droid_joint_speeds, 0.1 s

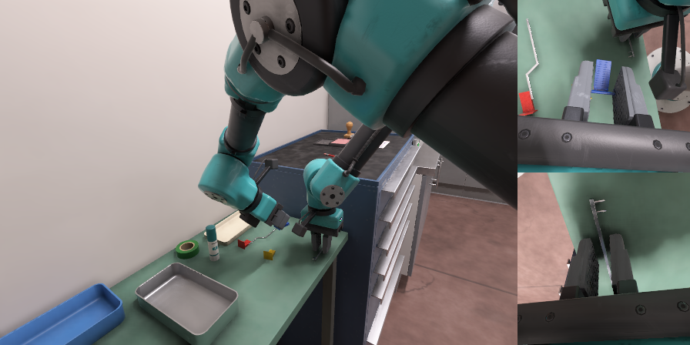R joints -22 54 102 -32 37 -59, 618 -24 18, -2 -1 -100, 94 33 -2, 16. L joints -6 48 83 31 54 73, 670 80 117, -6 -70 -71, -100 8 1, 24. Camera 243 450 430, 76 -57 -32, -62 -79 -6

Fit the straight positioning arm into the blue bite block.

[0.01, 0.03, 0.00, -0.03, -0.03, 0.02, 0.83, 0.00, 0.00, 0.00, 0.00, 0.00, 0.00, 1.00]
